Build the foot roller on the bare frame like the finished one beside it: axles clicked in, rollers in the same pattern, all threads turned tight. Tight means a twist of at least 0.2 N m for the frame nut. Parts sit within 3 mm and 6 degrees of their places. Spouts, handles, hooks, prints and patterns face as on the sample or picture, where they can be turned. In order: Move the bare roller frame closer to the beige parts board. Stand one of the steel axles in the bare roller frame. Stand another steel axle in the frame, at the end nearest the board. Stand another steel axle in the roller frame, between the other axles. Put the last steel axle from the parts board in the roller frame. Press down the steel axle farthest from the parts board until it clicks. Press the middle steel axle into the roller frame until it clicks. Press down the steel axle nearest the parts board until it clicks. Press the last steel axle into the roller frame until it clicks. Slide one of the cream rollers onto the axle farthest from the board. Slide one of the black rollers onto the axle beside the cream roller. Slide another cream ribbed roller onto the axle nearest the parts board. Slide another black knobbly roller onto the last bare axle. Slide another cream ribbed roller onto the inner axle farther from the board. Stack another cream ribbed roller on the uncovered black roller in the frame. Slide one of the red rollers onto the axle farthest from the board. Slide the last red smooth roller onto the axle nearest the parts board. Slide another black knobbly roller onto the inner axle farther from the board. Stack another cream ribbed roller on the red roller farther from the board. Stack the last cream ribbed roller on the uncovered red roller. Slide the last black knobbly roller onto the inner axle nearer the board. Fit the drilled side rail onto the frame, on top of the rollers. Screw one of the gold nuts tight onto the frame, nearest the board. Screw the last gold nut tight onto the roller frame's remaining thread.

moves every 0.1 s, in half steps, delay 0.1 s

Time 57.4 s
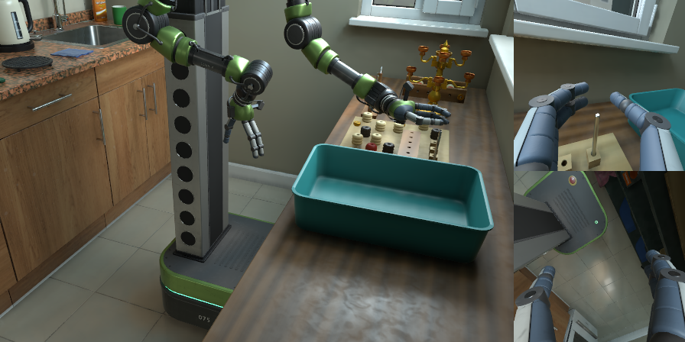C528 R496645565504600498569496428126t500425646i512574647m488574647e428558575 L638614552578500437437500422031t500524645i512477647m488476647e544574647

L499500503
hold
hold
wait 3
L498498504
hold
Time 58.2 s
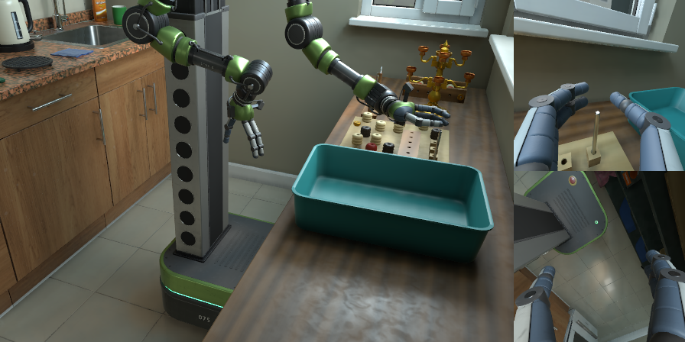C528 R496644565504600498569496428126t500425646i512574647m488574647e428558575 L638615552577500437437500423031t500524645i512477647m488476647e545574646

hold
hold
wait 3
L499518498t500496500i500505500m500505500
L501538497500502500500
L499554496t500496500i500505500m500505500
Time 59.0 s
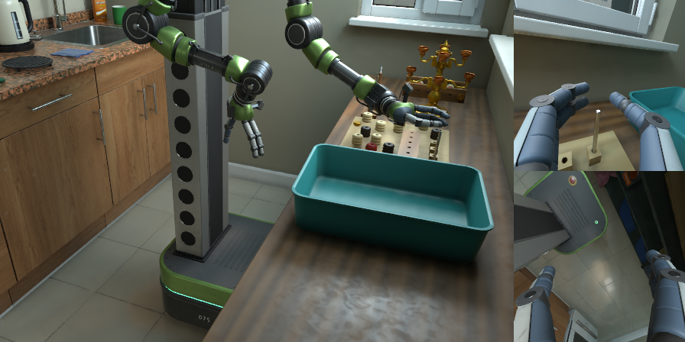C528 R496644565504600498569496428126t500425646i512574647m488574647e428558575 L638616552577500437437500423027t500523645i512479647m488478647e545574646

L501556497t500496500i500505500m500505500
L500548500t500496500i500505500m500505500
L498536501t500496500i500505500m500505500
L498520501t500496500i500505500m500505500
L498508501t500496500i500505500m500505500
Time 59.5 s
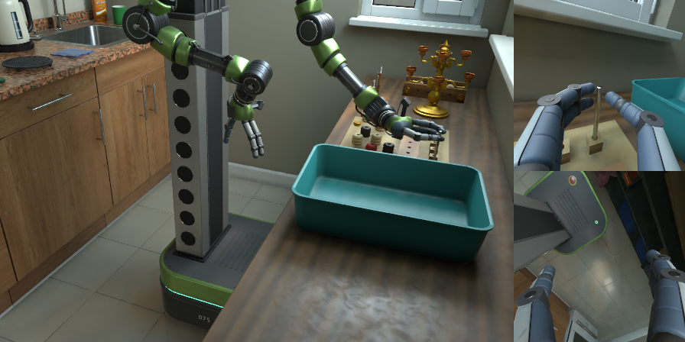C528 R496644565504600498569496428126t500425646i512574647m488574647e428558575 L638626552577500436436500423014t500517645i512486647m488486647e554569640

Lt500496500i500505500m500505500
Lt500496500i500505500m500505500
Lt500496500i500505500m500506500
L498496501t500501500i500501499m500501499
L498484501t500496498i500503498m500504498
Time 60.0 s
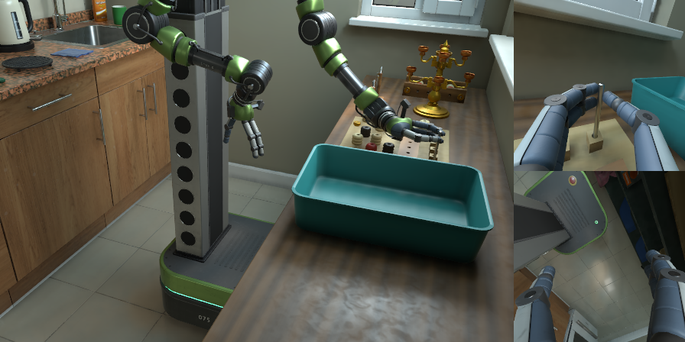C528 R496644565504600498569496428126t500425646i512574647m488574647e428558575 L638627551577500436436500423005t500513646i512491647m488491648e555569639

L498468501t500492496i500506497m500506497
L498444504t500489495i500507497m500508497
L497430514500498500500i500507497
L492430542500494500500
L487442574500492500500i500508497
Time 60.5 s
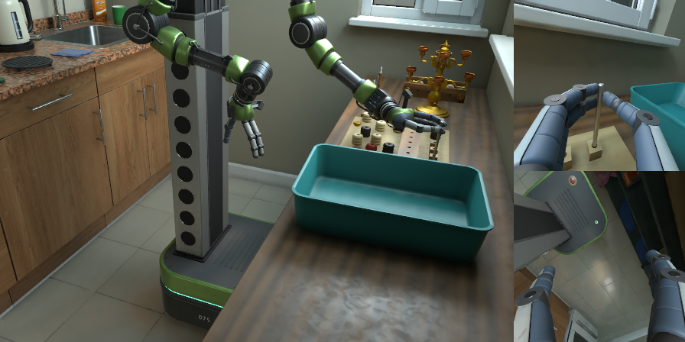C528 R496644565504600498569496428126t500425646i512574647m488574647e428558575 L638618552577501436436500423003t500511644i512492646m488492647e548572644

L483462608499490498500
L482478628499490498500
L479490637499490498500
L480494639499492498500
L480494639499490498500
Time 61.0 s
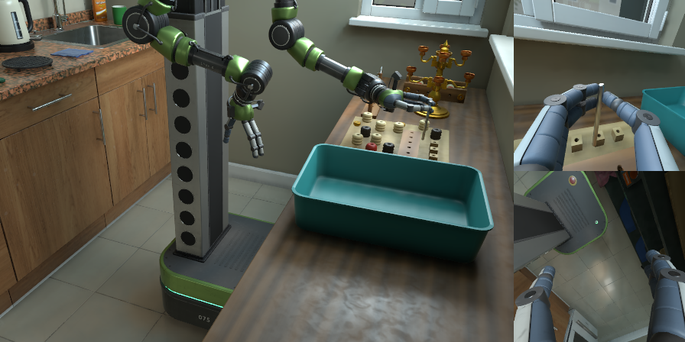C528 R496644565504600498569496428126t500425646i512574647m488574647e428558575 L635612576581501442442500419003t500511644i512492646m488492647e531577658

L480494639499490498500
L479496637500490500500
L480496639500490500500
L480496639500490500500
L480496639499490498500
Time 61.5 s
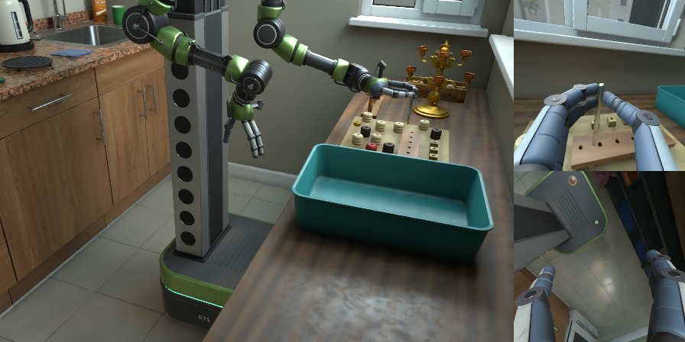C528 R496644565504600498569496428126t500425646i512574647m488574647e428558575 L631611606585501447447500415003t500511644i512492646m488492647e516578665

L482496638499490498500
L482496638500490500500
L482496638500490500500
L482496638500490500500
L483496639500490500500t500492497m500508496
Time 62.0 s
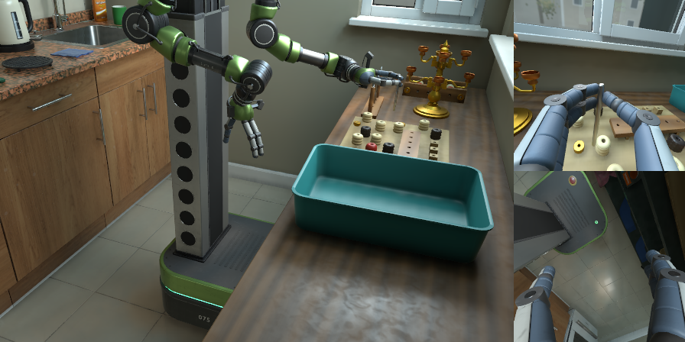C528 R496644565504600498569496428126t500425646i512574647m488574647e428558575 L628610636588501453453500412003t500511644i512492646m488492647e509577661

L483496639500490500500
L483496639499490498500
L483496639499490498500
L483496639499490498500
L483502637500490500500
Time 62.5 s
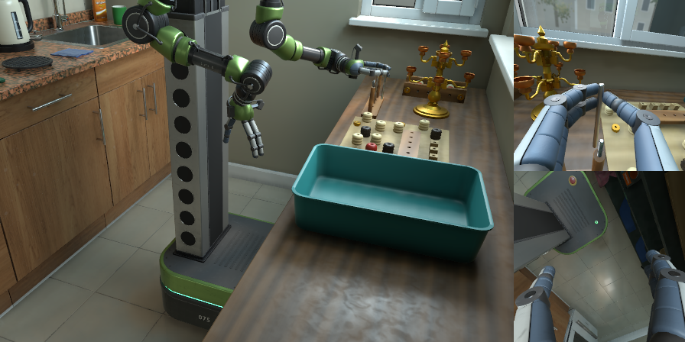C528 R496644565504600498569496428126t500425646i512574647m488574647e428558575 L624609666591500459459500409003t500512644i512492646m488492646e514578658

L486526615500490500500
L490548586500490500500
L495560549500492500500
L498554523500494500500
L499534506
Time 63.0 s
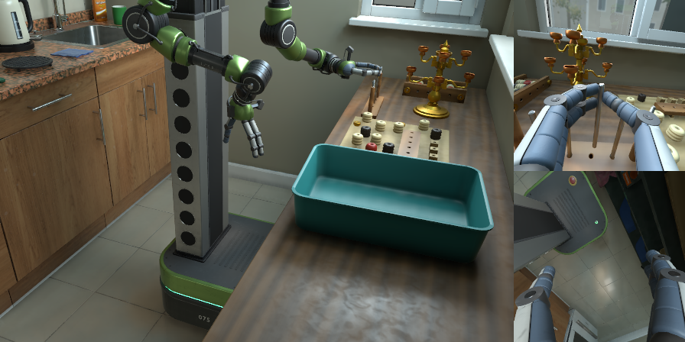C528 R496644565504600498569496428126t500425646i512574647m488574647e428558575 L622617686593500464464500407003t500512644i512492646m488492646e524578665

hold
L500504500
L500500500
hold
hold
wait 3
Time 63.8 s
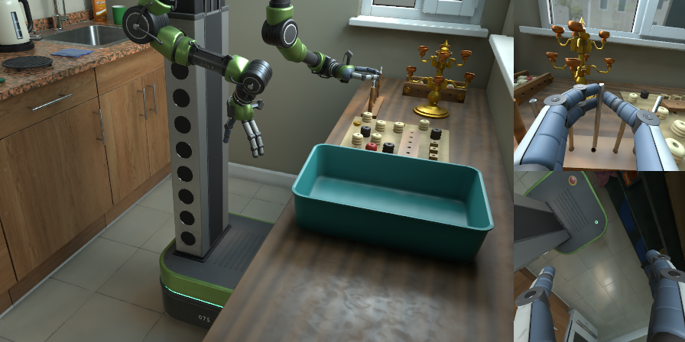C528 R496644565504600498569496428126t500425646i512574647m488574647e428558575 L622620686594500465465500406003t500512644i512492646m488492646e525578666

hold
hold
L499500498
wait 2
L501502497
L502506499
L502510499
L503512501499500498500
L503512501
L503512501
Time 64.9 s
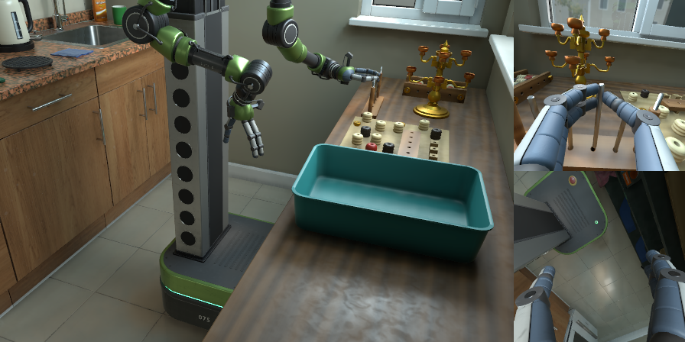C528 R496644565504600498569496428126t500425646i512574647m488574647e428558575 L622622686594500465465500406003t500512644i512492646m488492646e526578667

L502512499
L502514499
L500512500
L500512500
L499510498
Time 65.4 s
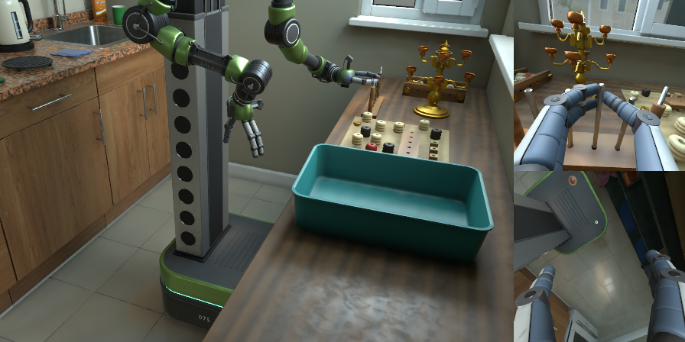C528 R496644565504600498569496428126t500425646i512574647m488574647e428558575 L623625686594499466466499406003t500512644i512492646m488492646e528578669

L499512498
L499512498
L500510500
hold
hold
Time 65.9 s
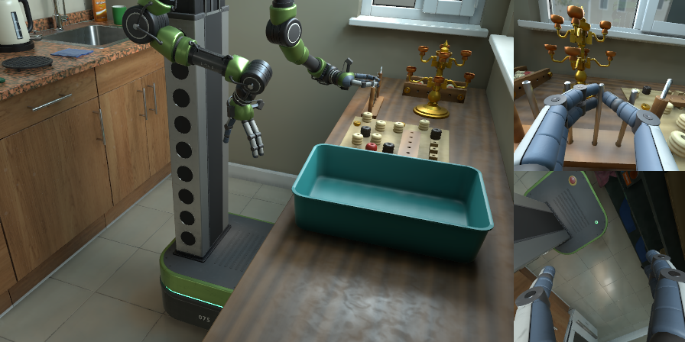C528 R496644565504600498569496428126t500425646i512574647m488574647e428558575 L623627686594499465465500406003t500512644i512492646m488492646e529577670

hold
L499498498t500493497i500507497m500506497
L499494498501500497500t500497499i500503499m500503499
L499482498504500495500t500501500i500499500m500499500
L500468500511500491500t500502500i500498500m500498500
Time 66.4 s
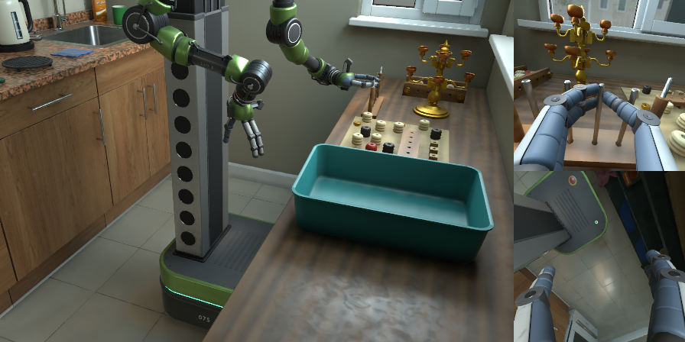C528 R496644565504600498569496428126t500425646i512574647m488574647e428558575 L623627686594499466466500406003t500512644i512492646m488492646e529577670

L500450500515500487500t500503500i500497500m500497500
L500438500519498489500t500504500i500496500m500496500
L500440500520496508500t500506500i500491500m500492500
L503452501520492530500
L505460504518486553500m500494500
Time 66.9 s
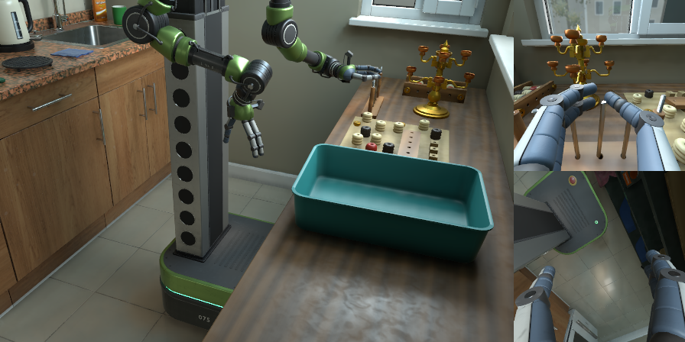C528 R496644565504600498569496428126t500425646i512574647m488574647e428558575 L623618686594498466466511406013t500517645i512487646m488487646e524578665

L507464510515480565500t500501500
L507464514511472570500t500500501
L511468519505464569500t500500501
L513472523501458567500
L514480524496452563500
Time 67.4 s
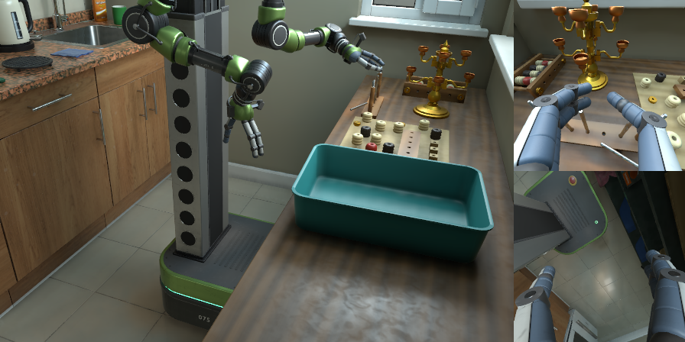C528 R496644565504600498569496428126t500425646i512574647m488574647e428558575 L624611689589543482476509403022t500520645i512481646m488481646e516578657

L515484529491446559500
L517490532488442554500
L518492534485440549500
L518494534482436546500
L517496532479434541500
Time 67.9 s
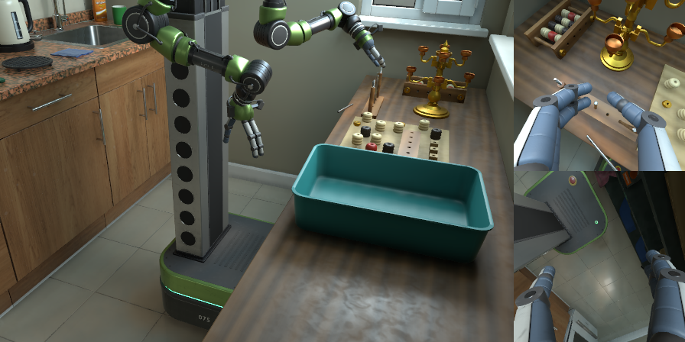C528 R496644565504600498569496428126t500425646i512574647m488574647e428558575 L628609696564577509513501401022t500520646i512481646m488481646e519578661

L515498533477432537500
L513502530476432533500
L511506527475430531500
L510508522473428528500
L508510519473428525500
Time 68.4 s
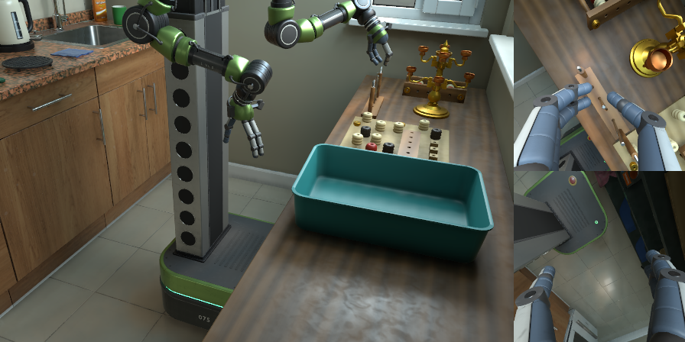C528 R496644565504600498569496428126t500425646i512574647m488574647e428558575 L630609703532593519559496419022t500520646i512481646m488481646e528578666

L506512516472428523500
L503516512473428521500
L503518508473430518500
L501520504474434515500
L499516503481446511500
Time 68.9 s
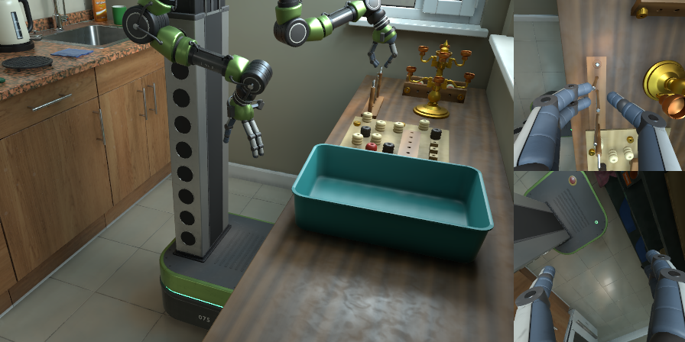C528 R496644565504600498569496428126t500425646i512574647m488574647e428558575 L631613706507599509592497461022t500520646i512481646m488481646e536577670

L498510501486460507500
L497504499
hold
L499500498500498500500
hold
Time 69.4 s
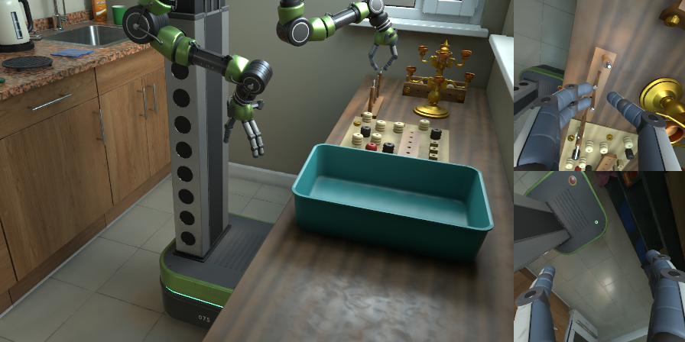C528 R496644565504600498569496428126t500425646i512574647m488574647e428558575 L631615706500600500599500488022t500520646i512481646m488481646e538576671

hold
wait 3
L497508499t500509500i500492500m500492500
L494524499t500513500i500487500m500487500
L491552501
L488576501
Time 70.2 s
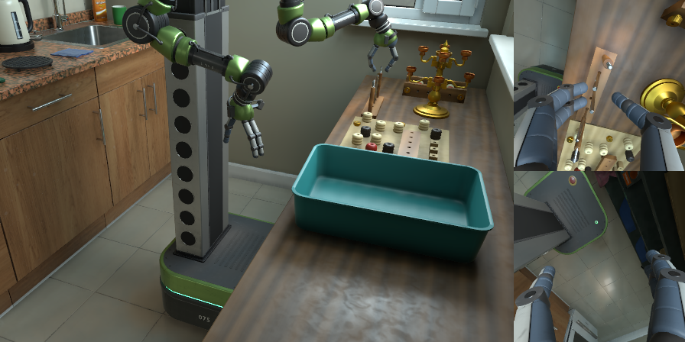C528 R496644565504600498569496428126t500425646i512574647m488574647e428558575 L631618706500600500599500488040t500529646i512473647m488473646e538576671

L488590501
L490594499
L493576500
L496556501
L499544498501500497500
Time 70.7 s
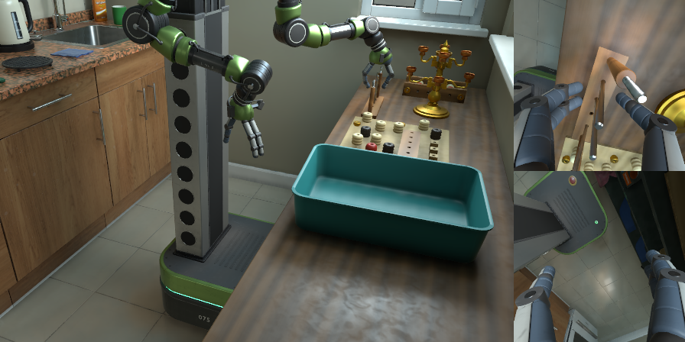C528 R496644565504600498569496428126t500425646i512574647m488574647e428558575 L629636706499600500599501488048t500533646i512468647m488468646e535577670

L499542498
L499538498
L500528500
L503520501
L504514499
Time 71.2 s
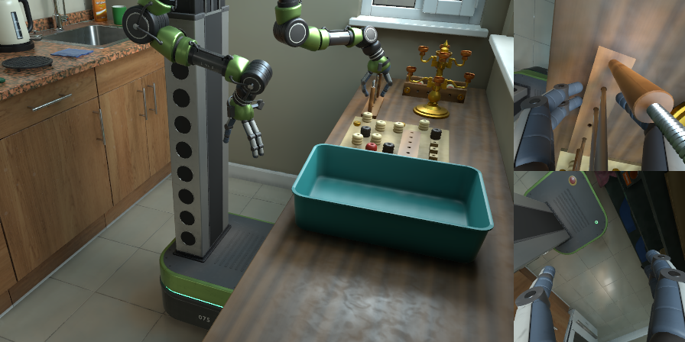C528 R496644565504600498569496428126t500425646i512574647m488574647e428558575 L629644706500600500599500488048t500533646i512468647m488468646e535577670

L508512497
L508514497
L506518498
L501520497
L497520499
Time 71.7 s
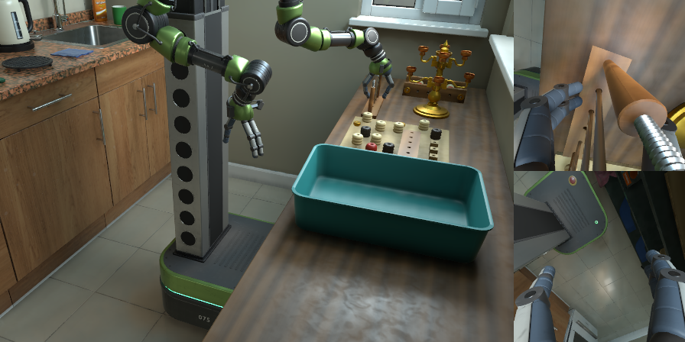C528 R496644565504600498569496428126t500425646i512574647m488574647e428558575 L631645706501600500599499488048t500533646i512468647m488468646e537577670

hold
hold
hold
L496504498
L496486498
L495458496
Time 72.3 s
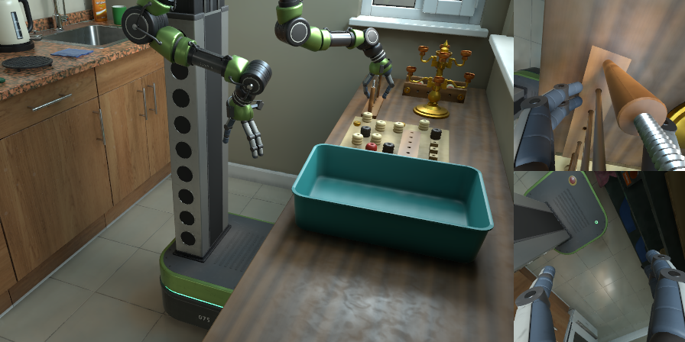C528 R496645565504600498569496428126t500425646i512574647m488574647e428558575 L631645706501600501599499488048t500533646i512468647m488468646e537577670

L495434489
L487442470
L480470448
L479498444
L482514452
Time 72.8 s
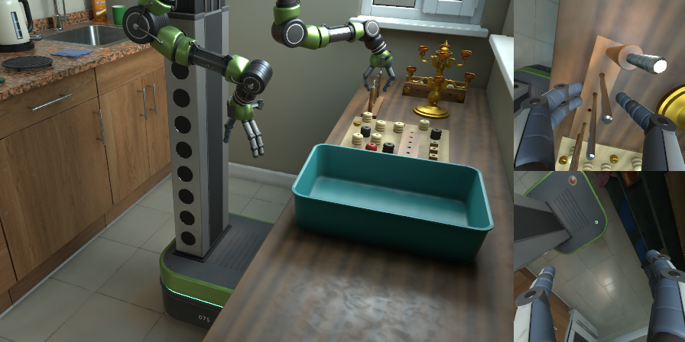C528 R496644565504600498569496428126t500425646i512574647m488574647e428558575 L629636701501600500599499488048t500533646i512468647m488468646e533577668

L490526471
L496538486
L498540497
L499536498
L499526498
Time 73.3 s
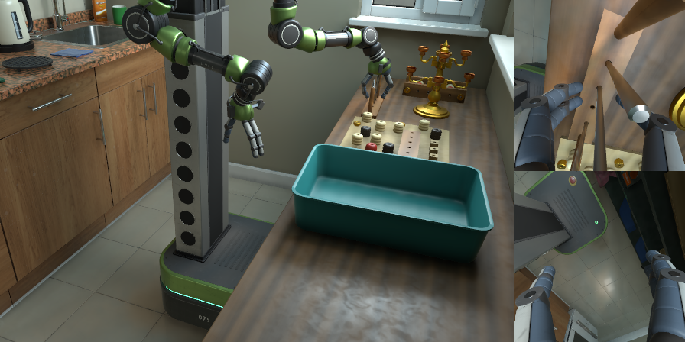C528 R496644565504600498569496428126t500425646i512574647m488574647e428558575 L627643696500600500599500488048t500533646i512468647m488468646e530578666

L499520498
L497518499
L497520499
L497520499
L497520499
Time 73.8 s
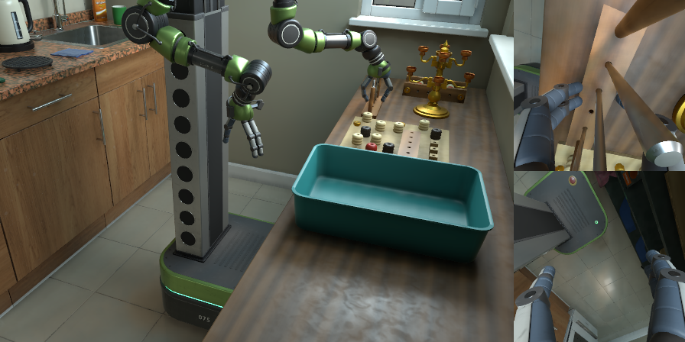C528 R496644565504600498569496428126t500425646i512574647m488574647e428558575 L627645696501600500599499488048t500533646i512468647m488468646e530578666

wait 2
L494504499
L496486498
L495458496
L495434489
L487442470
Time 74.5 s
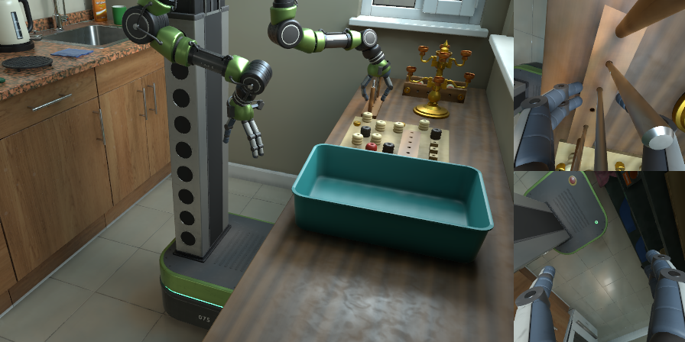C528 R496644565504600498569496428126t500425646i512574647m488574647e428558575 L627643696500600500599500488048t500533646i512468647m488468646e530578666

L478470450
L475500445
L480512453
L488528472
L496538486
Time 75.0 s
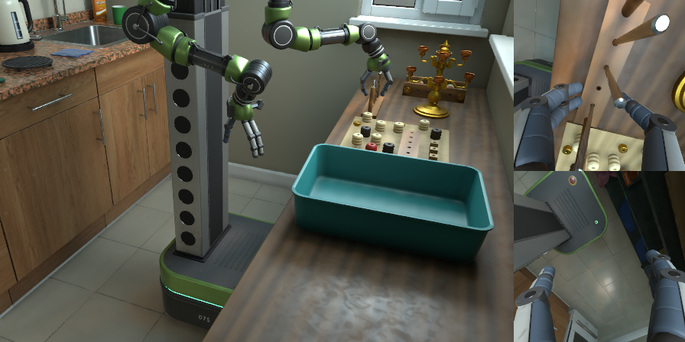C528 R496644565504600498569496428126t500425646i512574647m488574647e428558575 L623637687500600500599500488048t500533646i512468647m488468646e524578664

L498540497
L499534498
L502526499
L502522499
L502518499
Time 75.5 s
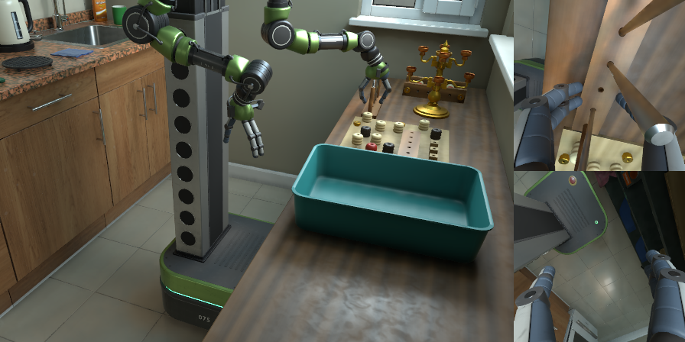C528 R496644565504600498569496428126t500425646i512574647m488574647e428558575 L623644686500600500599500488048t500533646i512468647m488468646e523578663

L502516499
L500510500
hold
hold
Lm500500501
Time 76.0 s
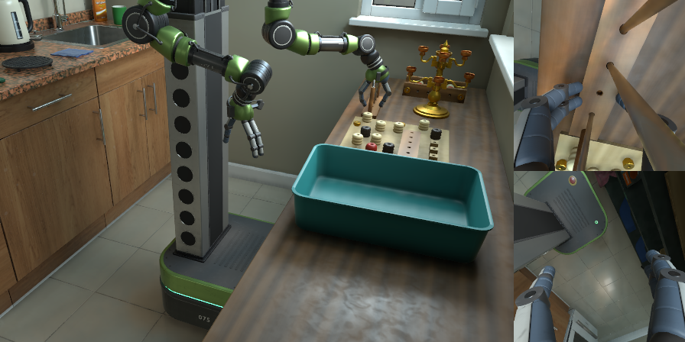C528 R496644565504600498569496428126t500425646i512574647m488574647e428558575 L623647685500600500599500488048t500533646i512468647m488468646e524578664

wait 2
L500496500m500500501
L500488500
L500474500
L500462500
L497456499
L497456499
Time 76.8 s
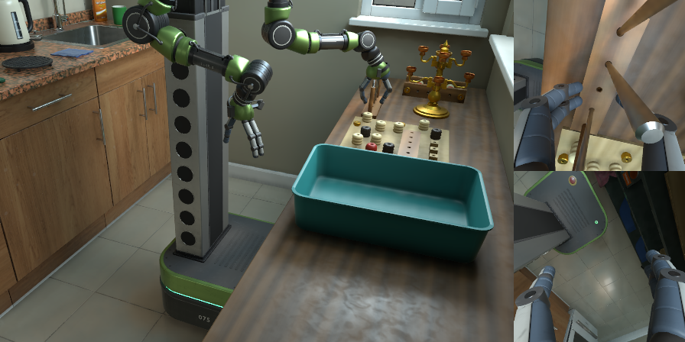C528 R496644565504600498569496428126t500425646i512574647m488574647e428558575 L624643686500600500599500488048t500533646i512468647m488468647e524578663

L497468499
L500482500
hold
hold
hold
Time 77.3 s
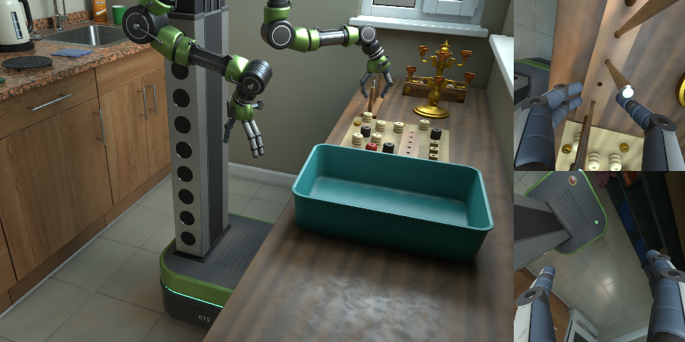C528 R496644565504600498569496428126t500425646i512574647m488574647e428558575 L623638685500600500599500488048t500533646i512468647m488468647e523578663

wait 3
L497500499
L496504501
L496518501
L498532501
L500538500
L502534499
L502526499
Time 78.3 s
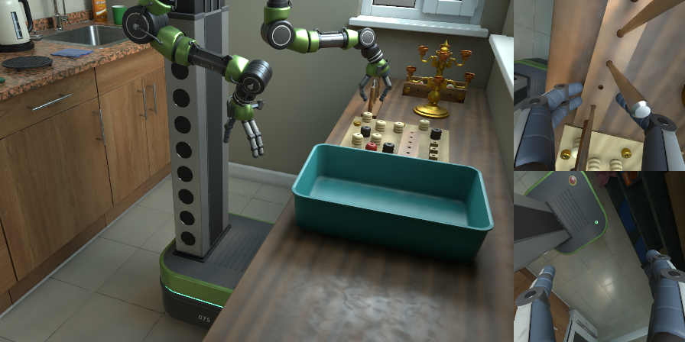C528 R496644565504600498569496428126t500425646i512574647m488574647e428558575 L623642686500600500599500488048t500533646i512468647m488468647e523578663

L502520499
L502518499500502500500
L500516500
hold
hold
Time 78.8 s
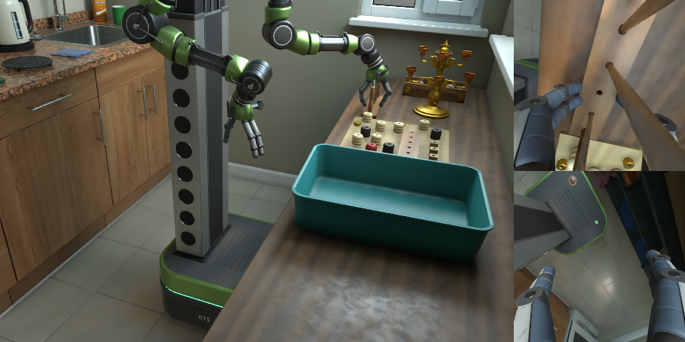C528 R496644565504600498569496428126t500425646i512574647m488574647e428558575 L624647685500600500599500487048t500533646i512468647m488468647e524578664

L500506500
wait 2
L500498500
L498490501
L500476500
L500462500
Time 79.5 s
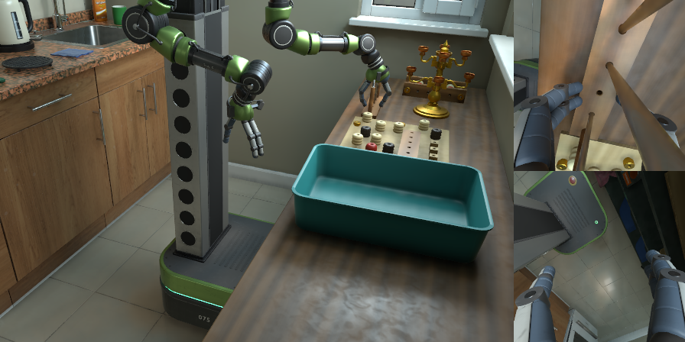C528 R496644565504600498569496428126t500425646i512574647m488574647e428558575 L623647685500600500599500487048t500533646i512468647m488468647e524578664

L499454498
L497454499
L497468499
hold
hold
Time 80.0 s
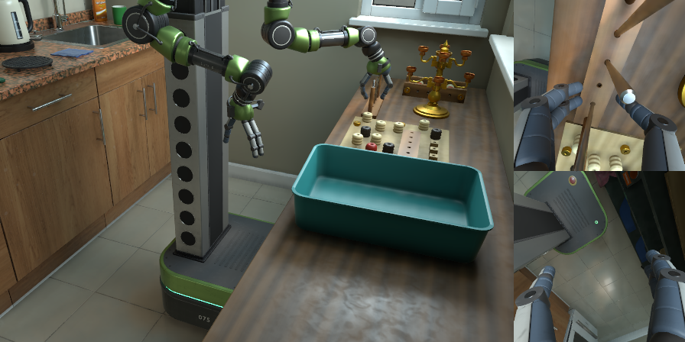C528 R496644565504600498569496428126t500425646i512574647m488574647e428558575 L623639685500600500599500487048t500533646i512468647m488468647e523578663

hold
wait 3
L496498491
L491498480
L482498462500498500500
L475498449
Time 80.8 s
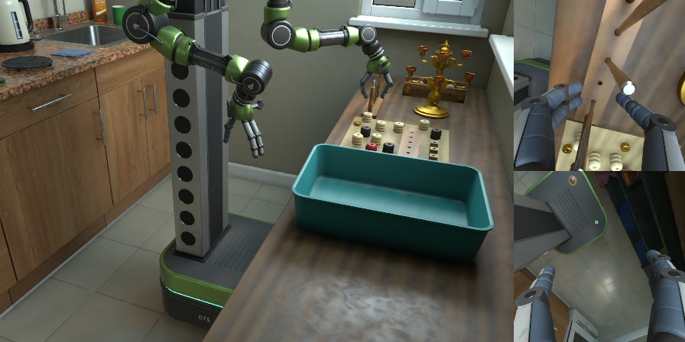C528 R496644565504600498569496428126t500425646i512574647m488574647e428558575 L623638684500600500599500487048t500533646i512468647m488468647e522578663

L477498451
L482502462
L490516478
L495532489
L498536497
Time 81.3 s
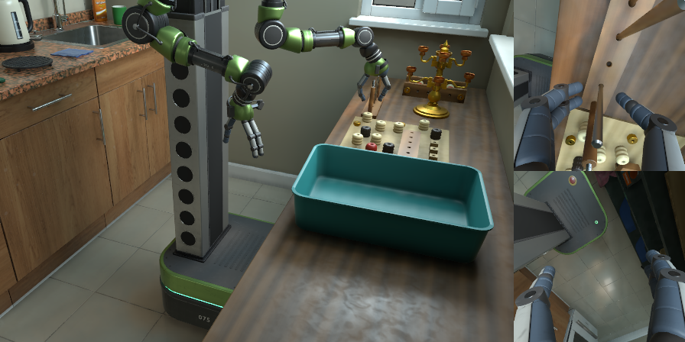C528 R496644565504600498569496428126t500425646i512574647m488574647e428558575 L619639676500600500599500488048t500533646i512468647m488468647e517578662

L500530500
L501520502
L504514499
L506514498
L506514498
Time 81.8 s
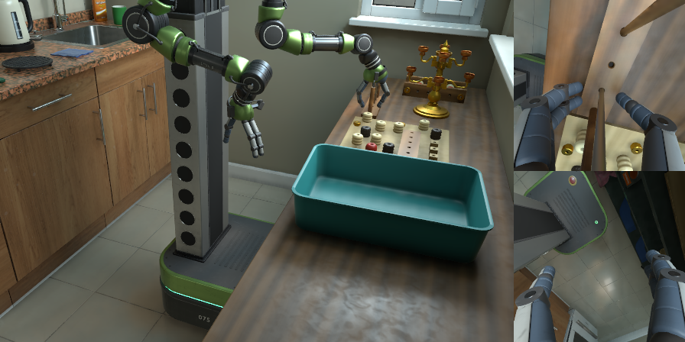C528 R496644565504600498569496428126t500425646i512574647m488574647e428558575 L619645675500600500599500488048t500533646i512468647m488468647e517578662

L503518501
L500522500
hold
hold
hold
